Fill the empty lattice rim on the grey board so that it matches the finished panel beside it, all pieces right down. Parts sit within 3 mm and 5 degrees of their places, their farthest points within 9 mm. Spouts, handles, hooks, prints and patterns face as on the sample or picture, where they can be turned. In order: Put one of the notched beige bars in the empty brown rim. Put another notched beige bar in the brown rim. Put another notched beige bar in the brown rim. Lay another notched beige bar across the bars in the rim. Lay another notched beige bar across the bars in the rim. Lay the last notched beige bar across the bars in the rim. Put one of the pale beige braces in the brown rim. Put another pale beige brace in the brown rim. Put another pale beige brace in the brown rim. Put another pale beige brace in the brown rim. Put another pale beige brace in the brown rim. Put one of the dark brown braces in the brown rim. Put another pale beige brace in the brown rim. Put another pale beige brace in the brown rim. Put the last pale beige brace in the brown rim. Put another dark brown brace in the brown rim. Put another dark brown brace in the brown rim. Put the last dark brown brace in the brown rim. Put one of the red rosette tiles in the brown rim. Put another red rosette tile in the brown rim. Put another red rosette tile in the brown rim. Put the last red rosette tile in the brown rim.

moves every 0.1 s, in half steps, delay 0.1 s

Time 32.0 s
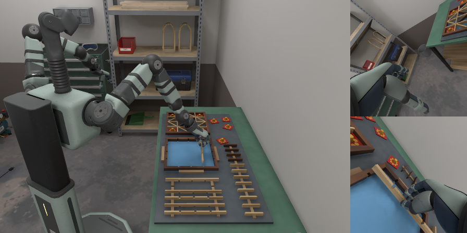C529 R536691522504600497600496500001t513533604i520548604m505547605r491536547e476583516 L397645609500600500451500413081t513510603i518411604m503411605r489410602e331560561

hold
hold
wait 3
R498504496501496493500
R494508495501492486500
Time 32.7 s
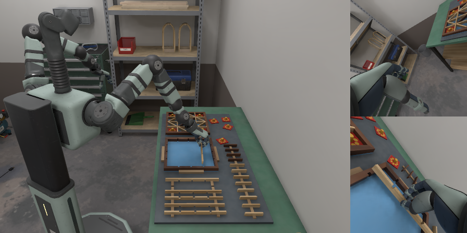C529 R536691522504600497600496500001t513533604i520548604m505547605r491536547e476584517 L397645609500600500451500413081t513510603i518411604m503411605r489410602e331560561

R492508494501492486500
R495504496502494488500
R497506498
R498506499
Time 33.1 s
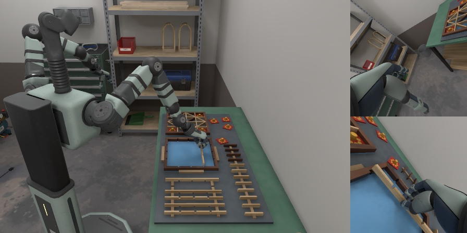C529 R536693521514599499599487505001t513533604i520548604m505547605r491536547e475587519 L397645609500600500451500413081t513510603i518411604m503411605r489410602e331560561

R500508497
R498510499
R498510499
R498508499
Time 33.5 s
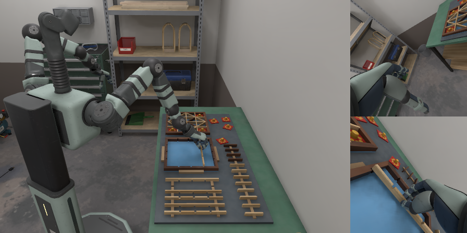C529 R536695521514599499599486505001t513533604i520548604m505547605r491536547e476589520 L397645609500600500451500413081t513510603i518411604m503411605r489410602e331560561

hold
hold
R500500497
hold
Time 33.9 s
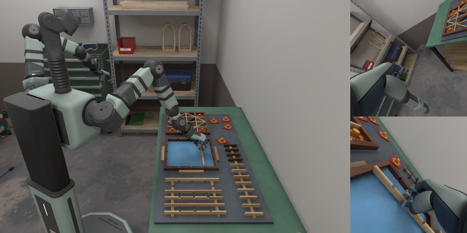C529 R536696521514599499599486505001t513533604i520548604m505547605r491536547e477590521 L397645609500600500451500413081t513510603i518411604m503411605r489410602e331560561

hold
hold
hold
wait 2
R498496499
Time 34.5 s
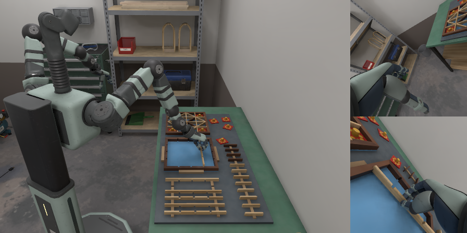C529 R536697521514599499599486505001t513533604i520548604m505547605r491536547e477590521 L397645609500600500451500413081t513510603i518411604m503411605r489410602e331560561

hold
R498494499
R498494499
R497494498500500497500
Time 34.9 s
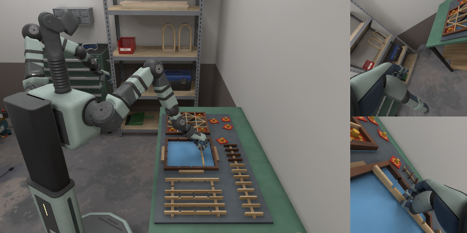C529 R536696521514599499599486505001t513533604i520548604m505547605r491536547e476589520 L397645609500600500451500413081t513510603i518411604m503411605r489410602e331560561

R496496499499500494500
R494498501501500493500
R497498500501500493500
hold
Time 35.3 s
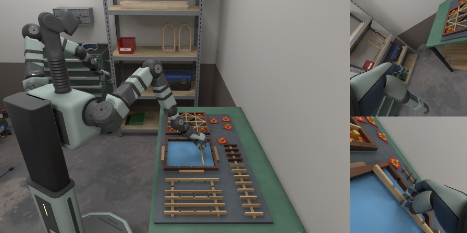C529 R535695521518598499598482505001t513533604i520548604m505547605r491536547e475590522 L397645609500600500451500413081t513510603i518411604m503411605r489410602e331560561

R498498499
hold
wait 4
R500496500500500503500
R500496500499500504500
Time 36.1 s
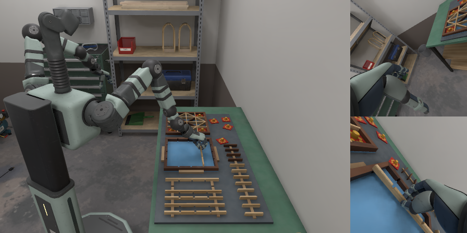C529 R535695522519598499598481505001t513533604i520548604m505547605r491536547e475590523 L397645609500600500451500413081t513510603i518411604m503411605r489410602e331560561

hold
R500500497
R500502497
R498504499
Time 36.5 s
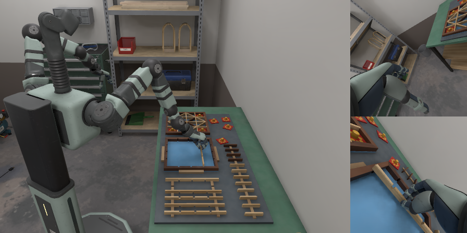C529 R536695521517599498598483505001t513533604i520548604m505547605r491536547e475589522 L397645609500600500451500413081t513510603i518411604m503411605r489410602e331560561

R498506499
R498506499
R498504499
hold
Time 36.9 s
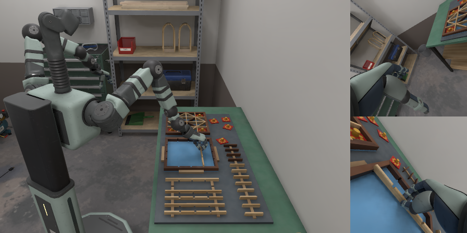C529 R536697522517599498598483505001t513533604i520548604m505547605r491536547e476591522 L397645609500600500451500413081t513510603i518411604m503411605r489410602e331560561

hold
hold
Rt499511496m500494497r500501500
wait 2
R498504499t501517493i499493498m499492496
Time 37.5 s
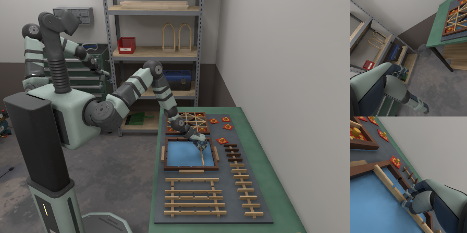C529 R535697522517599498598483505001t513533604i520547604m506547605r491536547e476591522 L397645609500600500451500413081t513510603i518411604m503411605r489410602e331560561

R498512499t501518492
R498514499i498492497m499491495
R498512499t501518492
R498510499
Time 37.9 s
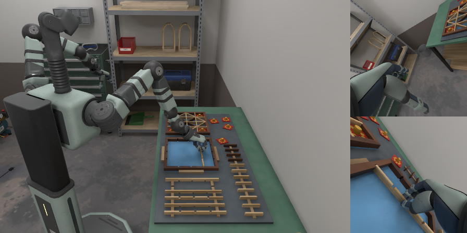C529 R535699522517599498598483505001t513534603i520547605m506547605r491536547e476593523 L397645609500600500451500413081t513510603i518411604m503411605r489410602e331560561

R497508498
R500508497
R500508497
hold
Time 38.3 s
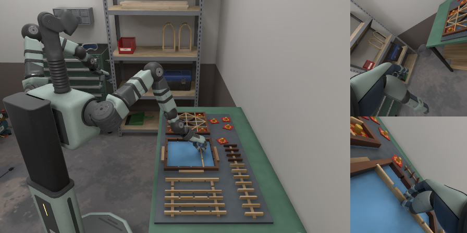C529 R535700522518598499598483505001t513534603i519547604m506547604r491536547e477594523 L397645609500600500451500413081t513510603i518411604m503411605r489410602e331560561

hold
R498504499t501509497i500496499m499495498
Rt500499500i500499500m500499500
R500502497i500501500m500501500
hold
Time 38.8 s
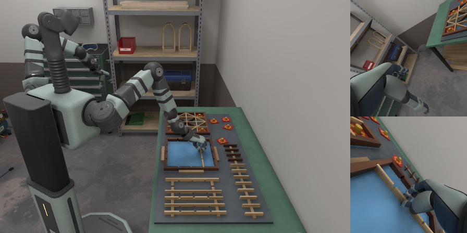C529 R535700522517598498598483505002t513532604i519548605m506547605r491536547e477594523 L397645609500600500451500413081t513510603i518411604m503411605r489410602e331560561

Rt500500499i500501500m500501500
R498496499t500499500i500501500m500501500
R498486499t500497500i500504500m500504500
R498474499t500497500i500503500e488480498
